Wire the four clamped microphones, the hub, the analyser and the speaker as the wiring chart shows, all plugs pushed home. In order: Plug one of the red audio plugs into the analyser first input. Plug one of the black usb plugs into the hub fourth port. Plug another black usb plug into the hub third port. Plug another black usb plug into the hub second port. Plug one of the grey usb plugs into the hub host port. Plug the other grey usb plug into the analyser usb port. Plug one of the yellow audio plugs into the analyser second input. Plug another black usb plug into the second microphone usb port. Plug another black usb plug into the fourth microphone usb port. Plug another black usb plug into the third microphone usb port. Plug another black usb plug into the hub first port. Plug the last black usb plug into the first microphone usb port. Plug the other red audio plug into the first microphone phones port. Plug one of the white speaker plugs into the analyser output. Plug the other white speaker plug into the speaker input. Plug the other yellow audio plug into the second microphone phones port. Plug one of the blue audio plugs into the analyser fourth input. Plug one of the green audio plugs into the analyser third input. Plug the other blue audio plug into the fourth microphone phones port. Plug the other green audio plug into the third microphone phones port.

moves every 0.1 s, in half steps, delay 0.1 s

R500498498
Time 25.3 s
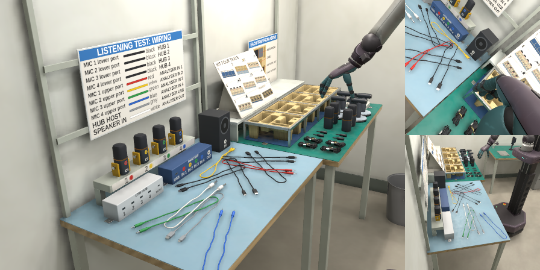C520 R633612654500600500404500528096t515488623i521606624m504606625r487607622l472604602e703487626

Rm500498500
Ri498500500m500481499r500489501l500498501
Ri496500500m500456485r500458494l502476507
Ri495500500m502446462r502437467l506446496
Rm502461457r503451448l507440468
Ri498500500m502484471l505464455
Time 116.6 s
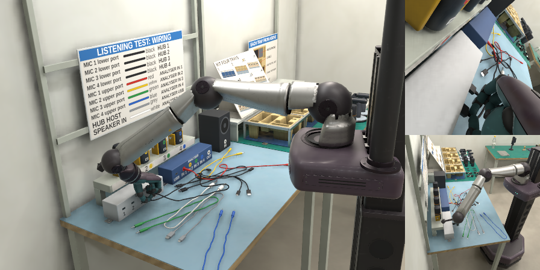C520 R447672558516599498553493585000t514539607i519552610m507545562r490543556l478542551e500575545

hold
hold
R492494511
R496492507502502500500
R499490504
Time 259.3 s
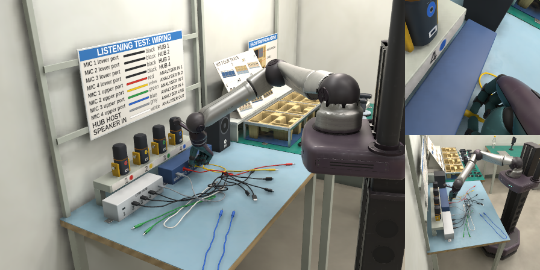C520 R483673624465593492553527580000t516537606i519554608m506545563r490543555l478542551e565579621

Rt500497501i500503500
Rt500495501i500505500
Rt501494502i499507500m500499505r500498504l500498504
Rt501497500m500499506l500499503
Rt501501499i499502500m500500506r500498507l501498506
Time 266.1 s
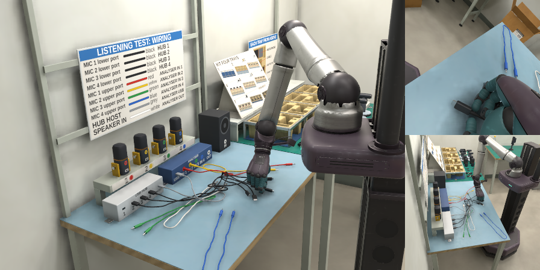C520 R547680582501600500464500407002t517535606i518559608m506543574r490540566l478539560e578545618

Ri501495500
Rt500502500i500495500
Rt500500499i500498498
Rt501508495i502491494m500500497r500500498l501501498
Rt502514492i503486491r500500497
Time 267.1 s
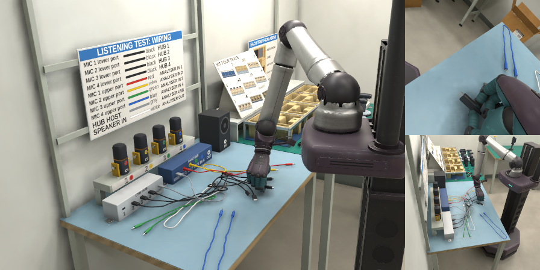C520 R547680582501600500464500407000t517540604i520549607m507544569r490540561l479539556e578544618

R500478498m500500497l500500498
Rt503512494i503488492m500500497r500501497l500501498
Rt503513492i503487490m500500497l500501498
Rt503514492i503486490m500501498
R502498498i503486489r500501499l500501499
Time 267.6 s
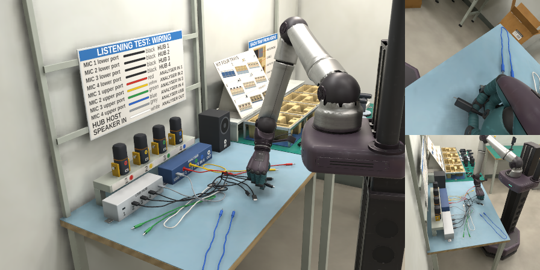C520 R547677582501600500464500407000t517541605i519549607m507544564r490541557l478540552e578542617

Rt503515491m500501499r500502499l500501499
Rl500501499
R500500498t502513493i502489492
Rm500500501
Rt503515491i503486489
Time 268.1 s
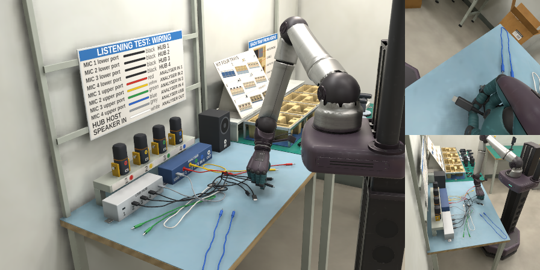C520 R547677582501600500464500407000t517541605i520549608m507545563r490542556l478542551e579541617

hold
Rm500500499
hold
hold
Rt503512493i503488491
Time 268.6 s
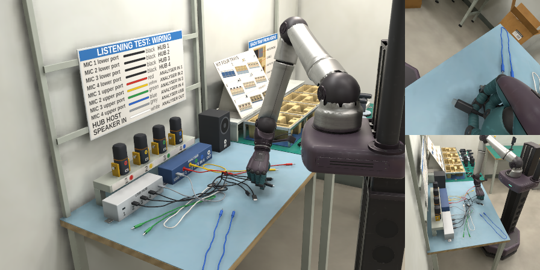C520 R547677582501600500464500407000t517541605i520549608m507545563r490542556l478542551e578542617

hold
Rt503513492i503487490
R502506498
R502514498r499501500
R502514498t502510494i502491492m500500502r500500501l500499501
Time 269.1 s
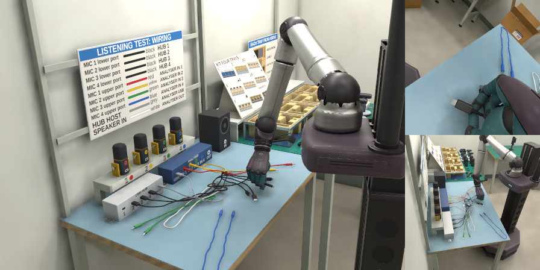C520 R547677582501600500464500407000t517541605i519549608m507545562r490542556l478542551e578542617

R502510498t501500498i500502497m500497504r500497503l501498503
Rt501492502i499511500m500499509r500498505l501498507
Rt501490502i498512501m499500510r500499508l501499507
hold
Rm500500502r500500504l500500502
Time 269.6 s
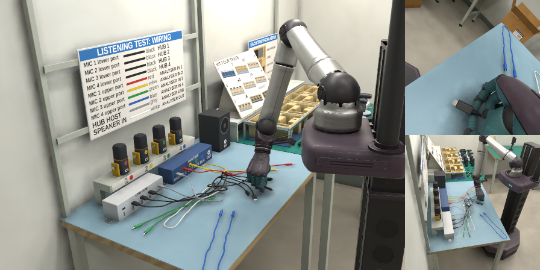C520 R547679582501600500464500407004t518533606i518561608m506544573r490540563l479539558e578544618

Rm500500501
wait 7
R502500500
hold
hold
R500498500
hold
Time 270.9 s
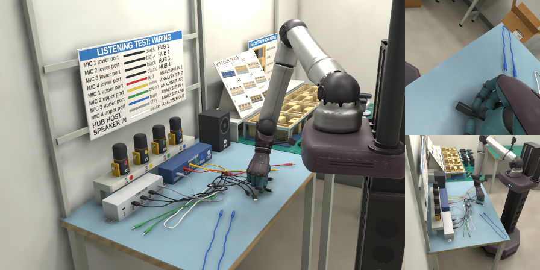C520 R547679582501600500464500407007t518531607i518563608m506544575r490540566l478539559e578544618

hold
R498498498
R496496497
hold
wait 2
R500498500t500505500i501495500
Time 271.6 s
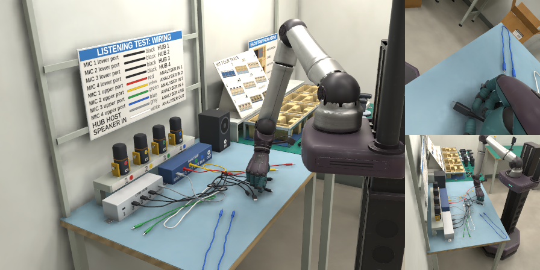C520 R547679582501600500464500407007t518531607i518563608m506544575r490540566l478539559e578543617

hold
Ri501495500
Ri500495500
Rt500501500i500495500
Rt500496500i500495500
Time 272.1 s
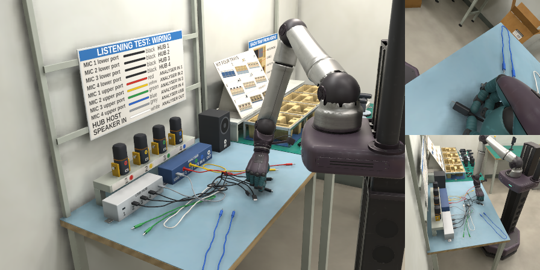C520 R546679582501600500464500407000t518536607i519556608m506544574r490540566l478539559e578543617

Rt500501498i501496498m500500499
Rt501509495i502492494m500500497r500500498l500500498
Rt502515492i503488491m500500497r500500497l501500497
Rt502512494i502490494m500500497r500500497
Rt501513493i502489493m500500497r500500497l501501498
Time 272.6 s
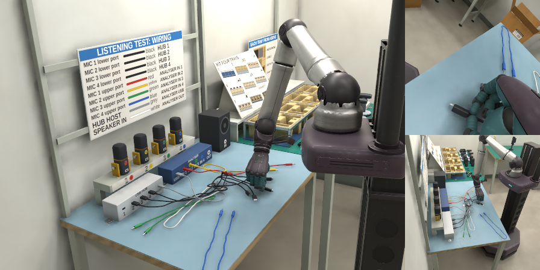C520 R546679582501600500464500407000t518537606i519552607m506544571r490540563l479539557e578543617

Rt502513493i503488493m500500497r500500497l500500498
R500498498t502514492i503487492m500500497r500500497l500500498
R500494498t502515491i503486491m500500497r500500497l500500498
R500486498
R502476498t502516491i503486490m500500497r500501498l500501498
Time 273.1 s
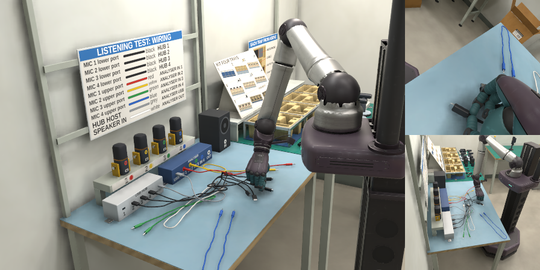C520 R546678582501600500464500407000t518537606i519552608m506544567r490540559l479540554e578543617

R502464498
R502452498
R502454498m500501498r499501498l500501499
R502468498
hold
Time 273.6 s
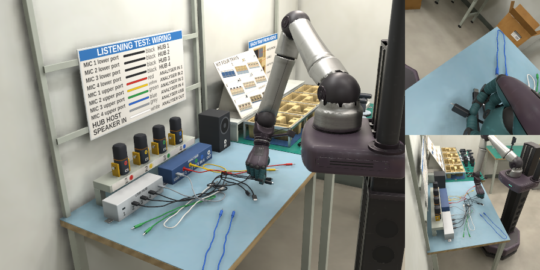C520 R546671582500600500464500407000t518537606i519552608m506544563r490542557l478541552e579536614

Ri503485490r500502499
hold
hold
Re493498496
Re481494492
Re470490488
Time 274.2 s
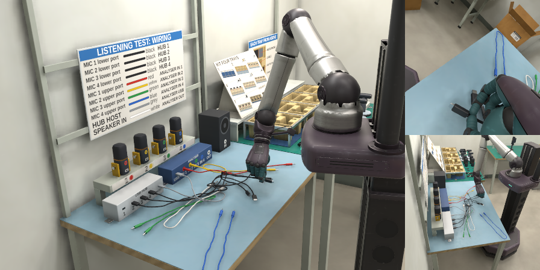C520 R547670582501600500464500407000t518537607i519551608m506545563r490543556l478542551e580535613

hold
hold
hold
hold
hold
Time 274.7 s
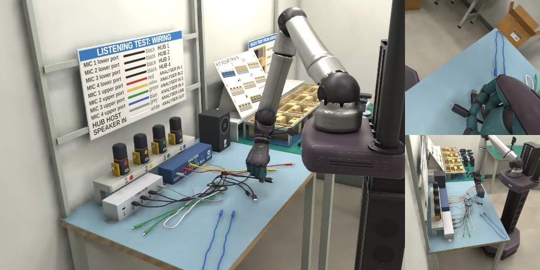C520 R547670582501600500464500407000t518537607i519551608m506545563r490543556l478542551e576533612

R487480493498508498500e493482486
R474460487497520495500e491464474
R453432478496534491500
R441412471492544488500
R425398468491554486500
R417394468489562485500
